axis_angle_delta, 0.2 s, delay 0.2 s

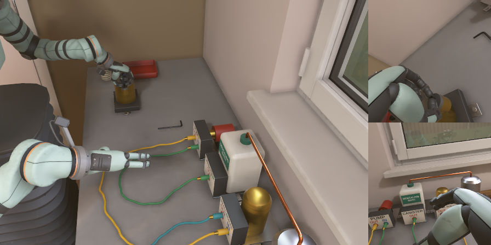R 382 -240 245, 36 70 -61, 89 -45 2, 81, tips 13 -10 103, 18 89 104, 3 90 105. L 389 268 114, -1 1 -100, -93 -36 0, 0, tips 15 -31 89, 16 -49 92, 5 -36 59. Base. Camera 404 -759 751, 16 76 -63, 98 -20 1

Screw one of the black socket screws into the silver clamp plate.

right position: 0.0 0.0 0.0; rotation: -0.85 0.35 -0.40 0.1
left position: 0.0 -0.1 -0.1; rotation: -0.01 0.01 -1.00 55.6; thumb: 0.1 -0.5 -0.1; index: 0.1 0.8 -0.4; middle: 0.0 0.0 -0.1
base: 0.0 0.0 0.0
